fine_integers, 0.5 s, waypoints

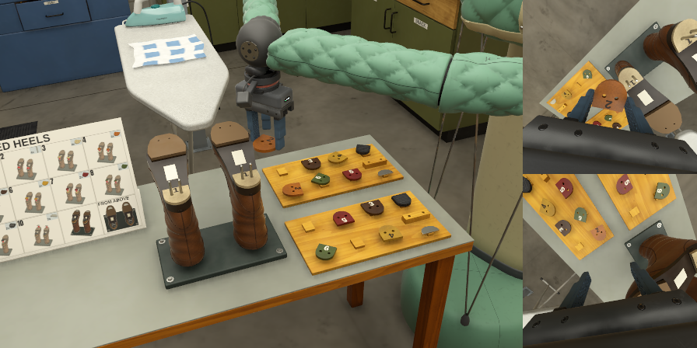R 712 -272 274, 0 0 -100, 66 75 0, 71. L 840 -99 337, -1 0 -100, 27 -96 0, 54. Base. Camera 1377 656 886, -46 -68 -57, -80 60 -7
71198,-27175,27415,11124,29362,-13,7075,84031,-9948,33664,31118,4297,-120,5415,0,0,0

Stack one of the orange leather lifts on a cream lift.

64725,-25872,14046,7623,30490,28,7075,85829,-16404,33655,26651,16706,7,4376,3,11,10
